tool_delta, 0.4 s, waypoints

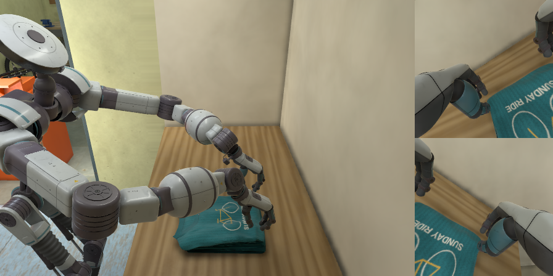R 175 865 896, -1 100 0, 100 1 0, 22, tips 21 37 153, 30 79 155, 6 79 155. L 175 866 1122, -2 100 0, -100 -2 0, 22, tips 21 -37 153, 30 -79 155, 6 -79 155. Base. Camera 994, -1 48 88, 100 1 0

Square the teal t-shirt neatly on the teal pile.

R504484499500503496504t500497500i500502500m500502500 L516522500500503503504t500503500i500498500m500498500 B500500500
